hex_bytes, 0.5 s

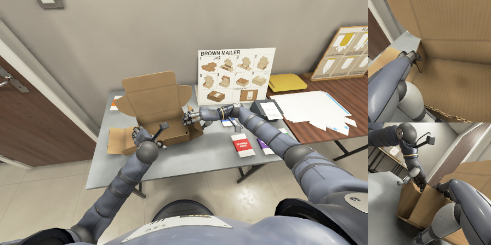R 43 560 382, -70 70 -12, -69 -71 -13, 96, tips 15 -11 123, 21 104 125, 4 104 126, -12 104 122, -28 103 103. L -148 586 334, 23 90 37, 78 5 -62, 96, tips 15 36 106, 20 -129 107, 3 -130 108, -12 -131 104, -31 -125 83. Base. Head -6 54. Camera 628, 0 81 59, 100 0 0

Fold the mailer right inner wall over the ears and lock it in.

8058057836A180280B0008017EA7FA8018047FB7FF8067FB80182E8008018137F680080080080080080000080080080080F7FB7FE80F7FD803800800800800800800800800800800800
